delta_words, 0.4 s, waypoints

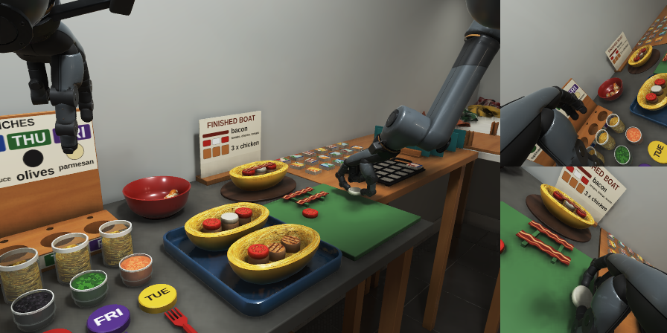R 275 359 891, 0 100 0, -52 0 85, 17, tips 17 23 108, 26 69 109, 6 44 66, -13 40 59. L -214 93 447, -6 98 16, 29 17 -94, 75, tips 17 -1 124, 28 -93 125, 6 -92 125, -13 -40 66. Base. Camera 392, 0 31 95, 100 -1 0

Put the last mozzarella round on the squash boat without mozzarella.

R left 24 up 63 near 31 tipaway 0 close 14t501503499i500496499m500501496r500500499 L left 1 near 1 tipaway 0 close 1t500500500i500500500m500500500r500500500 B500500500
